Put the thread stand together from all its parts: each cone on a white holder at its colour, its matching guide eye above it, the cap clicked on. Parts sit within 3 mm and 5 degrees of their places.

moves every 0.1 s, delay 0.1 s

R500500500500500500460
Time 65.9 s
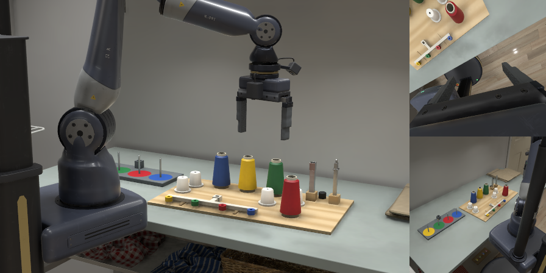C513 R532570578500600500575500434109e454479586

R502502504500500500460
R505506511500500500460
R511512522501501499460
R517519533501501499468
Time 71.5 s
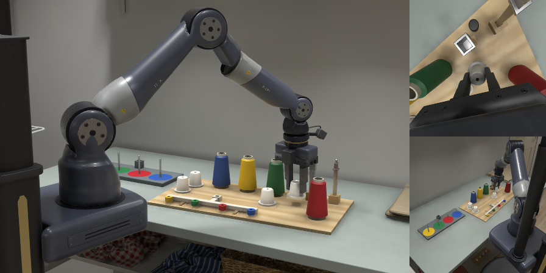C513 R562617641505600505572500431034e494507613

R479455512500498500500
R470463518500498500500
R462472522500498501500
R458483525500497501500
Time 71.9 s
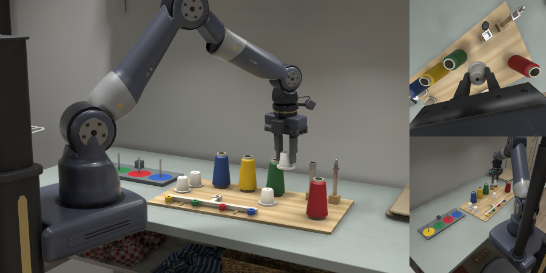C513 R549598649505600505574500433034e481496614

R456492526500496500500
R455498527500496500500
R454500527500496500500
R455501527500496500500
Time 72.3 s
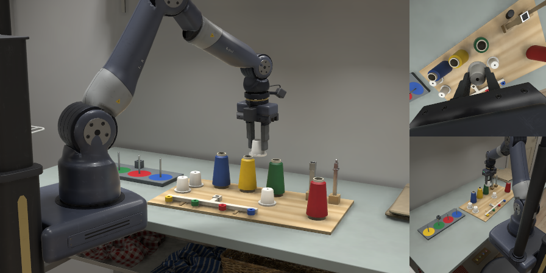C513 R532596659505600505577499436034e470490617

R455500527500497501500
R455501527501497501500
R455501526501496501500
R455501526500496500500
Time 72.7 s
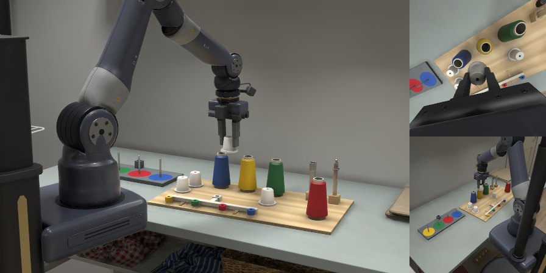C513 R513597671505600505580500441034e461488620

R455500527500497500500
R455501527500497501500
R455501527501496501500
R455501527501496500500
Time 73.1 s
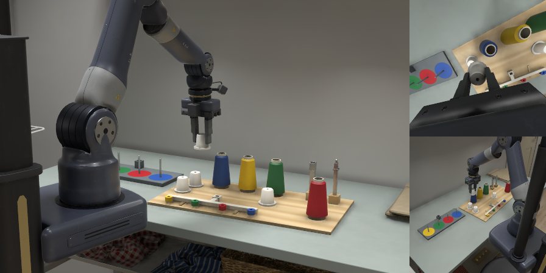C513 R493597683504600505583499445034e453487625

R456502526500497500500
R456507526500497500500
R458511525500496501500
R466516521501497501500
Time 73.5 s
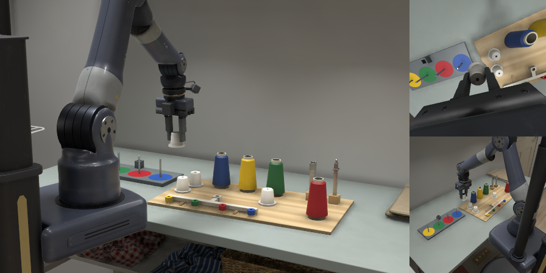C513 R473600695504600505586499449034e446489631

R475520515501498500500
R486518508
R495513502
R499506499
